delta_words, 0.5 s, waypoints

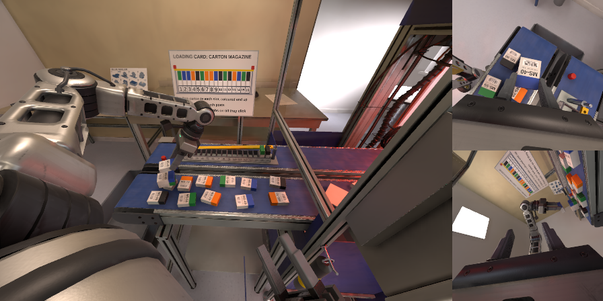R 90 319 111, -41 -26 88, -47 88 4, 57. L -188 363 399, -56 81 -18, -28 2 96, 43. Base. Head 36 38. Camera 1373, 0 61 79, 100 0 0

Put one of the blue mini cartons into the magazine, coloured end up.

R away 1 tipaway 0 L right 126 up 18 away 57 tipaway 3 cw 7 tipright 31 close 5 B500500500 E499500
